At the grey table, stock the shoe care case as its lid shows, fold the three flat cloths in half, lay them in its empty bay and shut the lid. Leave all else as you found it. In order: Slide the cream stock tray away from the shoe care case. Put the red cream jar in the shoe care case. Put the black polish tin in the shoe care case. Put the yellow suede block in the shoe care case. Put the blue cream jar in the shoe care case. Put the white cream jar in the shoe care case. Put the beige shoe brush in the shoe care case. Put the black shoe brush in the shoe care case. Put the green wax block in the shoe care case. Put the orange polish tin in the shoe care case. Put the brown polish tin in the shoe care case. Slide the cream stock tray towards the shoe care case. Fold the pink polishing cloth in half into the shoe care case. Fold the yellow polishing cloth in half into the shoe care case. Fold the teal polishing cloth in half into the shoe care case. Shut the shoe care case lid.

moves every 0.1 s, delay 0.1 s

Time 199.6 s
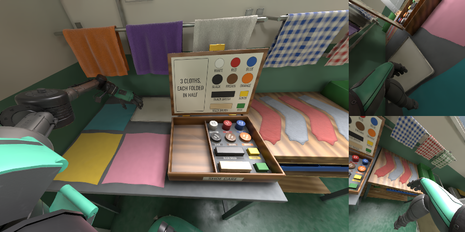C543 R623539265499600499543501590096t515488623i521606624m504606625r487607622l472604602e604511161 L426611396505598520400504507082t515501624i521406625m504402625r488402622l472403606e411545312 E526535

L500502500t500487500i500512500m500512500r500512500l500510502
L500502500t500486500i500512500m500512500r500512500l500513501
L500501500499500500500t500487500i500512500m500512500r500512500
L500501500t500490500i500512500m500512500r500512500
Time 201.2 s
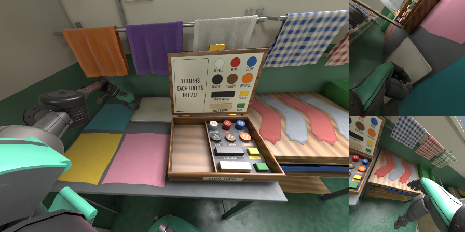C543 R622539265499600499543501590096t515488623i521606624m504606625r487607622l472604602e604511161 L426615396504598518400503507010t516464622i521440624m504437625r488435622l472433609e419549316 E526535

L500501500499501500500e521506506
L500501499e519506506
L502502499
hold
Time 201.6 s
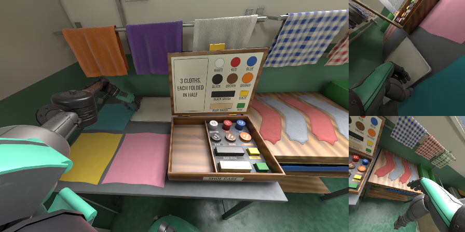C543 R622539265499600499543501590096t515488623i521606624m504606625r487607622l472604602e604511161 L426615396504598517400503508020t515471624i521436625m504436625r488435622l472433609e425550317 E526535

hold
hold
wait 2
Lt500494500i500504500m500505500r500505500l500506500
hold
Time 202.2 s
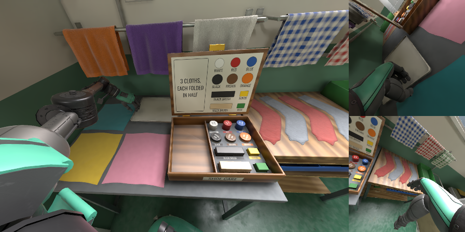C543 R623539265499600499543501590096t515488623i521606624m504606625r487607622l472604602e604511161 L426616396504599517400503508020t515471624i521436625m504436625r488435622l472433609e425550317 E526535

Li500504500m500506500r500506500l500506500
Lt500495500i500505500m500506500r500506500l500506500
Lt500495500m500506500r500506500l500506500
Li500505500m500506500r500506500l500506500
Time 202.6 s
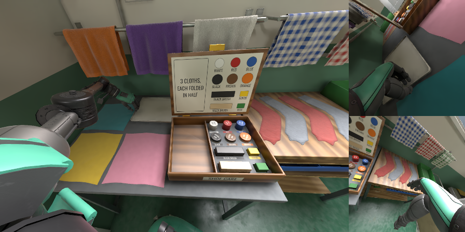C543 R623539265499600499543501590096t515488623i521606624m504606625r487607622l472604602e604511161 L426616396504599517400503508009t515465624i521441625m504442626r488442622l472440609e425550317 E526535

Lt500495500i500505500m500506500r500505500l501505500
Lt500495500i500505500
Lt500498500i500503500m500501500
Lt501493498i500504499m500502499
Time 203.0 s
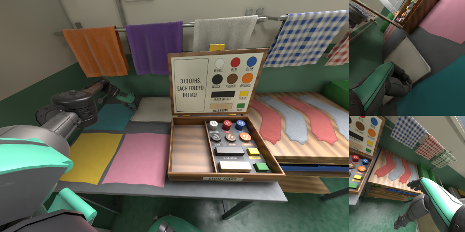C543 R623539265499600499543501590096t515488623i521606624m504606625r487607622l472604602e604511161 L426616396504599517400503508000t515459625i521446626m504449626r487448622l473447610e425550317 E526535

Lt501486495i499508497m500504498
Lt502478491i499512495m501506497
Lt502485494i499509497m501504498
Lt501496498i499504498m500501499
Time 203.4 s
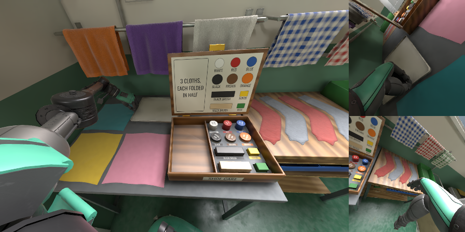C543 R623539265499600499543501590096t515488623i521606624m504606625r487607622l472604602e604511161 L426616396504599517400503508000t515455624i522447626m504451625r488449622l473447610e425550317 E526535

Lt500500499i499502499m500500499
Li500502499
hold
L499500499500499500500t500501500i500499500m500498501r500498500l499497500e487498495
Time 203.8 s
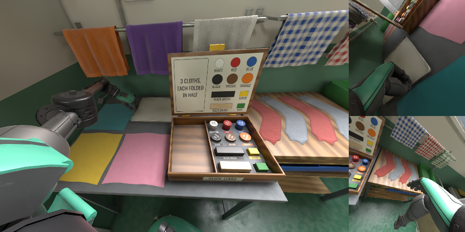C543 R623539265499600499543501590096t515488623i521606624m504606625r487607622l472604602e604511161 L426616396504599517400503508000t515457623i521447626m504450625r488449622l473447610e425550317 E526535

L499500498t500508501i500494501m500492501r500492500l500495500e474496489
L499499497501498499500t500513501i500489500m500487501l500491500e472495488
L500500497501498499500t500513501i500490500m500488500r500489500l500489500
L500498497501498499500t500508500r500492500
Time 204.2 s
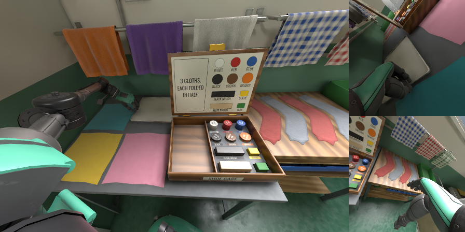C543 R623539265499600499543501590096t515488623i521606624m504606625r487607622l472604602e604511161 L426616395504598517400503506010t515466624i521440626m504441625r488442622l473441610e417549314 E526535

L500500497501498499500l500494500
L499500497
L500500497500498499500
L500501498
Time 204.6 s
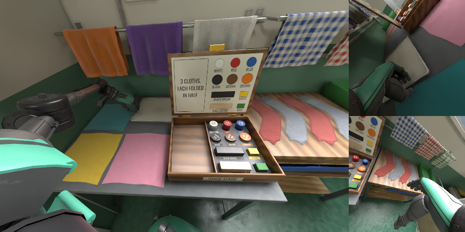C543 R623539265499600499543501590096t515488623i521606624m504606625r487607622l472604602e604511161 L426616394505598518400504504020t515471624i521436626m504436625r487435622l473433610e411548311 E526535

L499502499
L500503500
L500504500
L500504500
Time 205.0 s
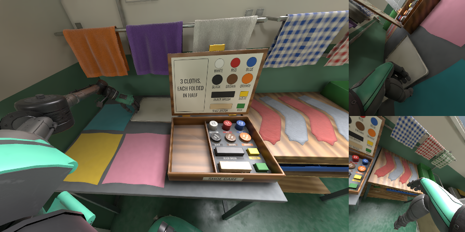C543 R623539265499600499543501590096t515488623i521606624m504606625r487607622l472604602e604511161 L426617394505598518400505503020t515471624i521436626m504436625r487435622l473433610e410548311 E526535

L500504500
hold
hold
hold
Lt500499500i500502500m500502500r500502500l500502500
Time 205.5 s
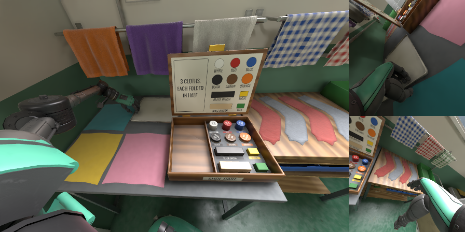C543 R623539265499600499543501590096t515488623i521606624m504606625r487607622l472604602e604511161 L426618394505598518400505503020t515471624i521436626m504436625r487435622l473433610e411549311 E526535

L500500500t501497500m500501500r500506500l500506500
Lt501490497i500506498m500503499r500506500l500506500
L499500500t502482495i499510497m500504498r500505500l500505500
Lt502479493i499511496m500506498
Lt501485495
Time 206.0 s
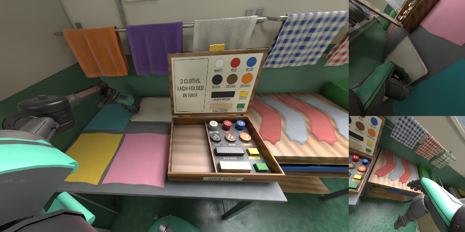C543 R623539265499600499543501590096t515488623i521606624m504606625r487607622l472604602e604511161 L426618394505598518400505503007t516462622i521442624m504439624r487441622l472439610e410549311 E526535

Lt501493497i500506498r500502500l500502500
Lt501497499m500502500r500503500l500503500
Lt501495498i500507498m500502500
Lt501494498m500502500
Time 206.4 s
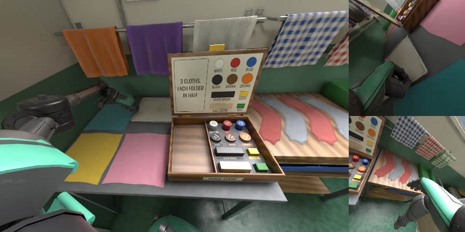C543 R623539265499600499543501590096t515488623i521606624m504606625r487607622l472604602e604511161 L426618394505598518400505503000t516452619i521445623m504443623r487443622l472441610e410549311 E526535

Lt501493498i500508498m500502500r500502500l500502500
L500500500t501492497m500502499
Li499509497
hold
Lt501493497
L500500500t501503500i500499499m500495501r499493501l499493501
L500499500t500523505i500483502m500481503r500484501l499484502
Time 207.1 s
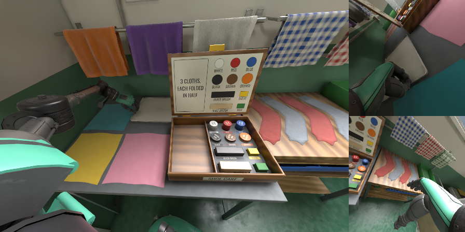C543 R623539265499600499543501590096t515488623i521606624m504606625r487607622l472604602e604511161 L426618394505598518400505503000t515452620i521445624m504445623r487446622l472444610e410549311 E526535

L500498500t500537505i500478502m500475503r500473500l500473500
L500497500t500535504i500474501m500481501r501479499l501478499
L500498501m500487499l501485498
Lr500493499l501493499
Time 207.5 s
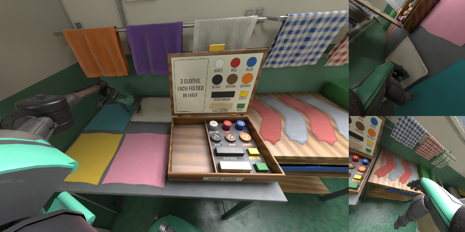C543 R623539265499600499543501590096t515488623i521606624m504606625r487607622l472604602e604511161 L426617394505598518400505503050t515486625i521420626m504421626r488421622l472418610e410549311 E526535

L501499501
hold
L501499501499500500500
L502500501
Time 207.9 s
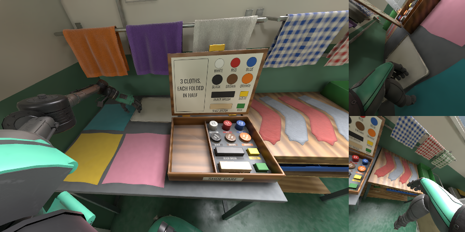C543 R623539265499600499543501590096t515488623i521606624m504606625r487607622l472604602e604511161 L426617394505598518400505503060t515491625i521416625m504416625r487416622l472413610e411549311 E526535

L504500501
L504500501499500501500
L503500502
L504500502499500500500
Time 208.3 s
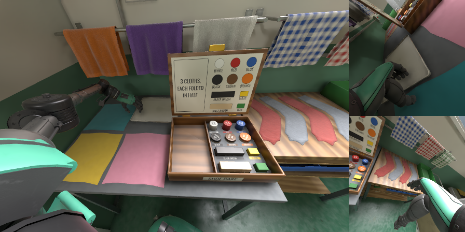C543 R623539265499600499543501590096t515488623i521606624m504606625r487607622l472604602e604511161 L427617395504598517400504503060t515491625i521416625m504416625r487416622l472413610e412549312 E526535

L505500502
L506499502499500500500
L505499502499500500500
L506500502
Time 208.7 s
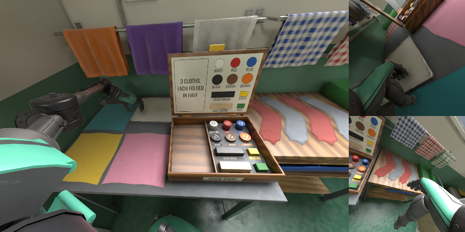C543 R623539265499600499543501590096t515488623i521606624m504606625r487607622l472604602e604511161 L429617395505599515400504503060t515491625i521416625m504416625r487416622l472413610e415549314 E526535

L506500503499501500500
L506500503
L505500501499500500500
hold
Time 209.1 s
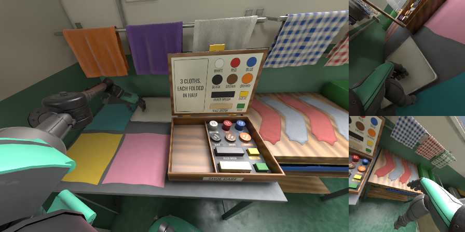C543 R623539265499600499543501590096t515488623i521606624m504606625r487607622l472604602e604511161 L432617396505599514400504503060t515491625i521415625m504416625r487416622l472413610e421550316 E526535

hold
hold
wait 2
L500500500
L501502500
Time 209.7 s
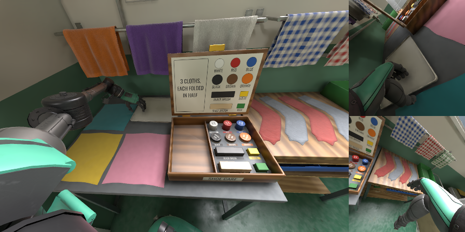C543 R623539265499600499543501590096t515488623i521606624m504606625r487607622l472604602e604511161 L432617396505599514400504503060t515491625i521415625m504416625r487416622l472413610e420550316 E526535

L502504500
L502504500
L502503501
L501502501
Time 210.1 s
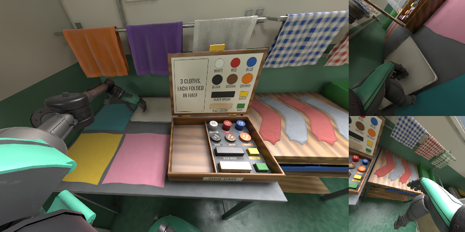C543 R623539265499600499543501590096t515488623i521606624m504606625r487607622l472604602e604511161 L433618396505599514400504503060t515491625i521416625m504416625r487416622l472413610e422551316 E526535

hold
L500502500
hold
hold
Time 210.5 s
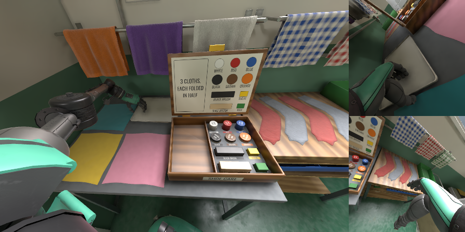C543 R623539265499600499543501590096t515488623i521606624m504606625r487607622l472604602e604511161 L433618397505599514400505503060t515491625i521416625m504416625r487416622l472413610e423552317 E526535

hold
hold
L501502500i501499500
L504502500
L508502500
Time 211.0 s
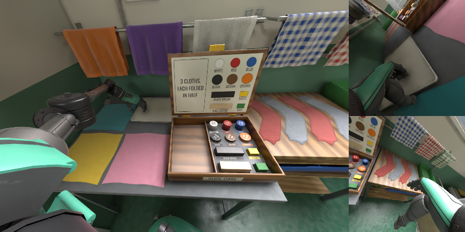C543 R623539265499600499543501590096t515488623i521606624m504606625r487607622l472604602e604511161 L433618396505599514400505503059t515491625i521417625m504416625r487416622l472413610e423551317 E526535

L513502500500499501500i501497500
L516502500
L517502500500499500500t500495500
L518501500500499500500t501490500i500505500m500502500r500504500l500504500
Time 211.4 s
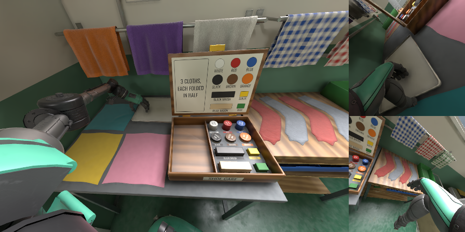C543 R623539265499600499543501590096t515488623i521606624m504606625r487607622l472604602e604511161 L438619397505599514400505502065t515496624i522416625m504416625r487416622l472413610e419550315 E526535

L517501499t501480499i499511500m500505500r500506500l500507500
L517501499500499500500t502469497i499517499m500507499
L517502499t501473497m500507499r500505500l500505499
L517502499t501483498i500511499m500506500r500507500l500506500
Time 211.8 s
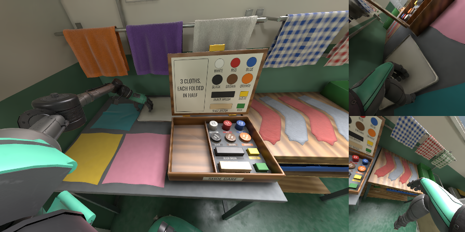C543 R623539265499600499543501590096t515488623i521606624m504606625r487607622l472604602e604511161 L445618396505599514400505500043t516481624i521425625m504422624r487421622l472420610e416550314 E526535

L517501499500499501500t500492498i500508499m500507500r500510500l500509500
L517502500t500496499i500505500r500509500l500508500
L516502500t499497499r500507500l500507500
L516501499500499500500t499497500r500504500
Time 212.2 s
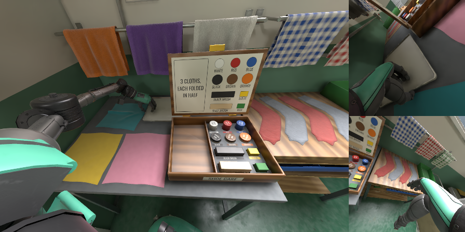C543 R623539265499600499543501590096t515488623i521606624m504606625r487607622l472604602e604511161 L451618396504599514400505499033t516479624i520434624m504429624r487431622l472429609e416550314 E526535

L513501499t499498500m500501501r500503500l500503500
L508502500i500499501
Lr500502500l500502500
Lt500497500m500501500
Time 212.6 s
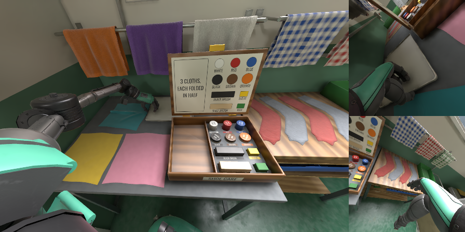C543 R623539265499600499543501590096t515488623i521606624m504606625r487607622l472604602e604511161 L455618396504599514400505498033t515481624i520435624m504430625r487435622l472433609e416550314 E526535

L502502500r500502500l500502500
hold
L502501500500500502500i501498501m500501500
L502501500500500504500
L502501500500500505500
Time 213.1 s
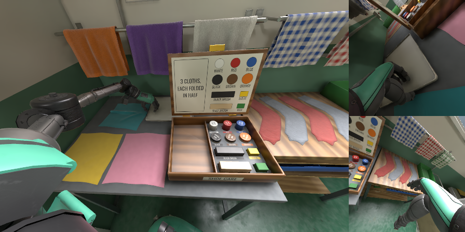C543 R623539265499600499543501590096t515488623i521606624m504606625r487607622l472604602e604511161 L455618396503599514400503497033t515482625i521436624m504431625r487437622l472435609e416549314 E526535

L502502500500499505500r500501500l500501500
L503502499500499504500
L505502499m500501500
L508502499i500498501
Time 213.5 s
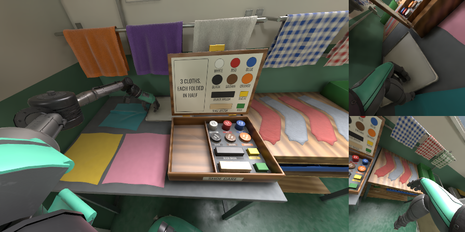C543 R623539265499600499543501590096t515488623i521606624m504606625r487607622l472604602e604511161 L455618396497599514400497496033t515482625i521436624m504431625r487438622l472436609e415548314 E526535

L511502499
L515502499
L518502499t500494499
L516502499
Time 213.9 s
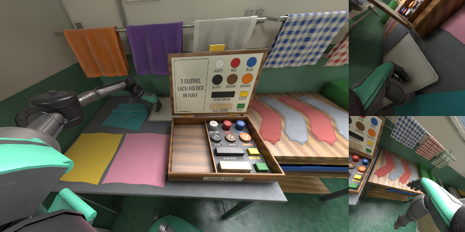C543 R623539265499600499543501590096t515488623i521606624m504606625r487607622l472604602e604511161 L460618396497599514400497496033t515483625i521437624m504432625r487438622l472436609e416548315 E526535

L509502500
hold
hold
L501502500500501501500
L502502500500500503500
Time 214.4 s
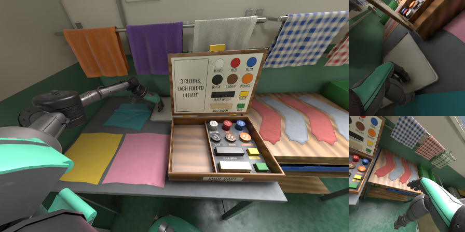C543 R623539265499600499543501590096t515488623i521606624m504606625r487607622l472604602e604511161 L463618396497599514400497496033t515483625i521437625m504432625r487438622l472436609e417548315 E526535

L502502500500500504500
L502502500500500505500
L502502500499500505500
L502503500499499504500
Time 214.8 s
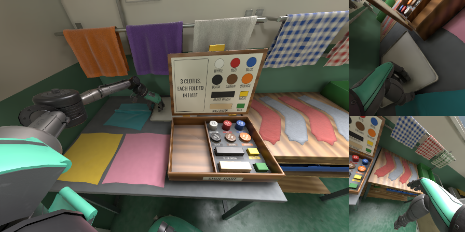C543 R623539265499600499543501590096t515488623i521606624m504606625r487607622l472604602e604511161 L463618396491599514400492496032t515481624i521437625m504432625r487438622l472436609e418547316 E526535

L503503500500499503500
L506503499
L509503499
L513503499
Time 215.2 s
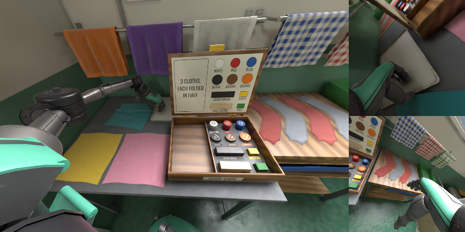C543 R623539265499600499543501590096t515488623i521606624m504606625r487607622l472604602e604511161 L464618396488598514401488495030t514481624i521438624m504432625r487438622l472436609e419547316 E526535

L514503499
L511504499
hold
hold
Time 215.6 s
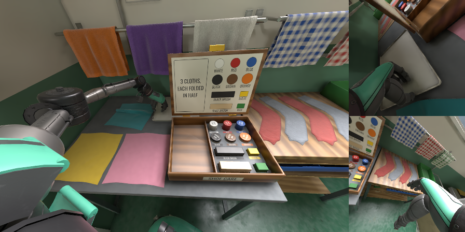C543 R623539265499600499543501590096t515488623i521606624m504606625r487607622l472604602e604511161 L468618396487598514401488495032t514483624i521439624m504432625r487438622l472436609e420547317 E526535

hold
L504503500
L507503499
L511504499
L515504498
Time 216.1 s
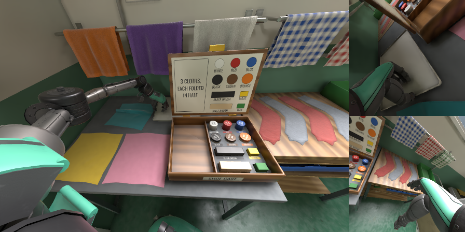C543 R623539265499600499543501590096t515488623i521606624m504606625r487607622l472604602e604511161 L469618395487598514401488495033t514483624i521438624m504432625r487438622l472436609e421547317 E526535

L518504498
L519505498
L519505498
L518505498
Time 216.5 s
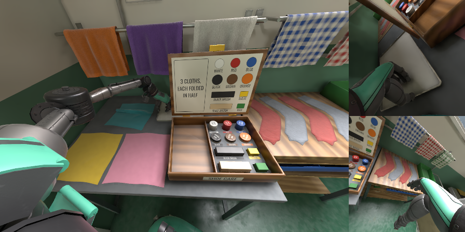C543 R623539265499600499543501590096t515488623i521606624m504606625r487607622l472604602e604511161 L476618395487598514401488495033t514484625i521439624m504432625r487438622l472436609e423547318 E526535

L518505498
L519505498
L519505498
L519505498
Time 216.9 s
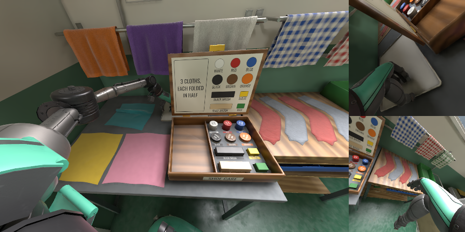C543 R623539265499600499543501590096t515488623i521606624m504606625r487607622l472604602e604511161 L483618395487598514401488495034t514484625i521439624m504432625r487438622l472436609e427548319 E526535

L518505498
L518505498
L519505497
L519506497
